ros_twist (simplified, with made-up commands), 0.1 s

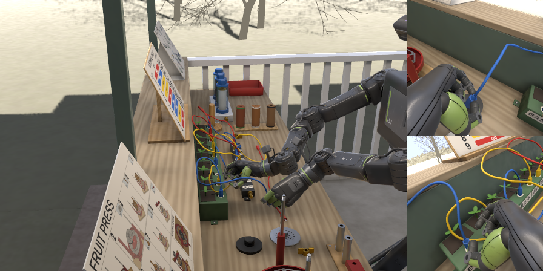R 676 -6 121, 77 28 -58, 42 -90 14, 12, tips 17 28 106, 17 67 108, 6 44 74, -10 40 67, -21 39 59. L 570 167 156, 51 -45 -73, -66 -75 0, 2, tips 15 -35 106, 18 -59 107, 6 -45 62, -10 -43 56, -22 -42 51. Base. Camera 810 1330 886, -4 -92 -40, -100 5 -2

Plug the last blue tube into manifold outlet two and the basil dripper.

right_twist: {linear: {x: -0.110, y: -0.116, z: 0.151}, angular: {x: -0.17, y: 0.45, z: 0.63}}
right_gripper: {position: 0.013}
right_thumb: {thumb_x: 0.000, thumb_y: 0.000, thumb_z: 0.000}
right_index: {index_x: 0.000, index_y: 0.000, index_z: 0.000}
right_middle: {middle_x: 0.000, middle_y: 0.000, middle_z: 0.000}
right_ring: {ring_x: 0.000, ring_y: 0.000, ring_z: 0.000}
right_little: {little_x: 0.000, little_y: 0.000, little_z: 0.000}
left_twist: {linear: {x: 0.000, y: 0.000, z: 0.000}, angular: {x: 0.00, y: 0.00, z: 0.00}}
left_gripper: {position: 0.000}
left_thumb: {thumb_x: 0.000, thumb_y: 0.000, thumb_z: 0.000}
left_index: {index_x: 0.000, index_y: 0.000, index_z: 0.000}
left_middle: {middle_x: 0.000, middle_y: 0.000, middle_z: 0.000}
left_ring: {ring_x: 0.000, ring_y: 0.000, ring_z: 0.000}
left_little: {little_x: 0.000, little_y: 0.000, little_z: 0.000}
cmd_vel: {linear: {x: 0.000, y: 0.000}, angular: {z: 0.00}}
